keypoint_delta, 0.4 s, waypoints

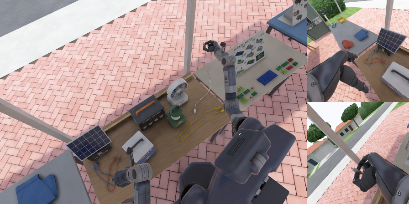R 249 894 942, -84 27 47, 50 2 87, 2, tips 19 34 106, 19 56 108, 6 46 62, -11 43 56, -22 42 51. L -261 927 110, -5 97 26, 94 -5 34, 96, tips 15 12 123, 21 -106 124, 4 -106 125, -13 -107 122, -28 -104 102. Base. Camera 1426, -11 87 49, 99 13 0

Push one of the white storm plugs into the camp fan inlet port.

R465546541508514504505514496t501510495i501491494m500500500r500500500l501499500 L500500500 B500500500
